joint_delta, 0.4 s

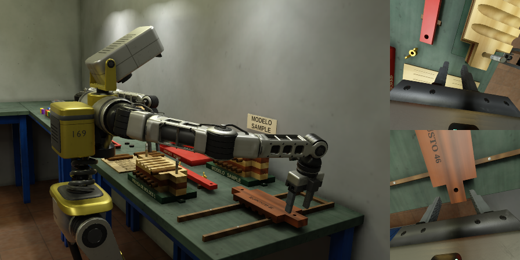R joints 79 60 -79 47 -83 90 -104, 490 -513 937, 0 20 -98, 100 0 0, 68. L joints 95 67 -97 129 -85 77 -24, 338 203 975, 1 -19 -98, -100 -7 0, 30. Torso joints 433. Base. Camera -403 -1316 1400, 52 83 -19, 85 -53 3

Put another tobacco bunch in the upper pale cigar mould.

R500500500501499500501500 L456710497484424467687500 B500500500
